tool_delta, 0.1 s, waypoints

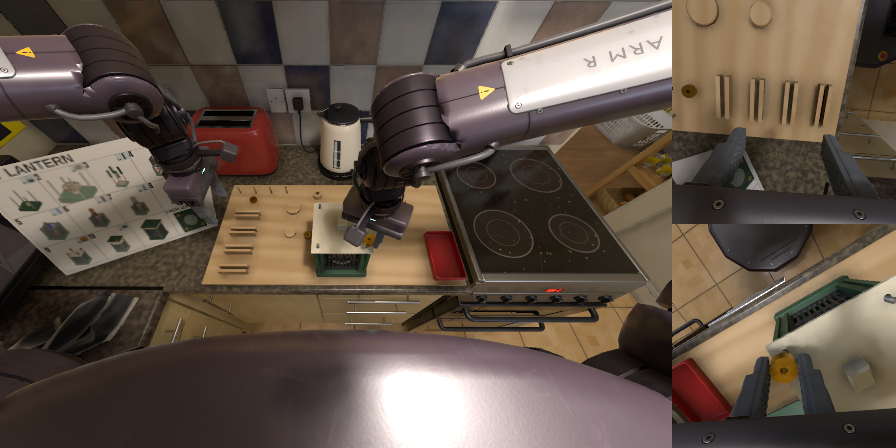R 71 414 227, 0 100 0, -91 0 42, 24. L -271 405 308, 0 100 0, 0 0 -100, 66. Base. Head 0 57. Camera 628, 0 84 54, 100 0 0

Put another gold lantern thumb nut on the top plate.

R499500505500500500493 L500500500500501500500 B500500500 E501500
